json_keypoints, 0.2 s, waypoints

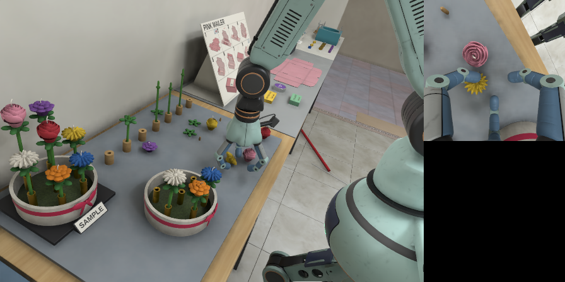R 311 3 32, -8 -8 -99, -39 92 -4, 52, tips 0 -34 135, 29 17 136, -29 17 136. Base. Camera 186 638 512, 26 -79 -55, -89 -42 18
{"arm": {"points": [320.6, 12.6, 150.7, 324.9, -29.8, 32.9, 296.6, 36.2, 30.1], "thumb": [0.0, -34.3, 135.3], "index": [29.2, 17.0, 135.7], "middle": [-29.4, 16.8, 135.7]}, "base": [0.0, 0.0, 0.000]}

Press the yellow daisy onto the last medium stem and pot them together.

{"arm": {"points": [327.9, 20.3, 150.7, 332.2, -22.0, 32.9, 303.9, 44.3, 30.1], "thumb": [0.0, -34.2, 135.4], "index": [29.5, 17.0, 135.8], "middle": [-29.6, 17.0, 135.8]}, "base": [-0.3, -0.1, 0.000]}
